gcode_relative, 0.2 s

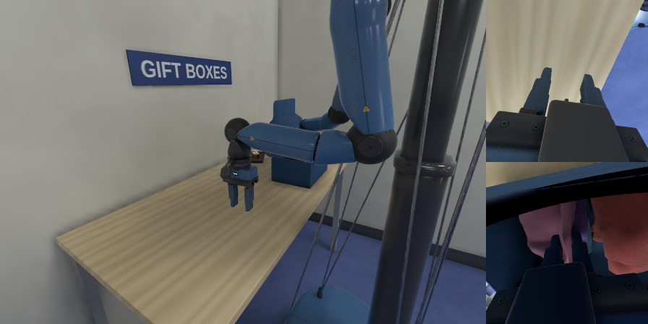R 382 -395 63, -1 47 -88, 2 -88 -47, 18. L 304 248 136, 0 0 -100, -100 -3 0, 44. Base. Camera -65 743 471, 56 -77 -31, -82 -57 -4

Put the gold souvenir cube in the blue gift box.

T1 G91 G1 X-0.1 Y-9.9 Z3.4 A-4.3 B0.0 C0.0 S17.5
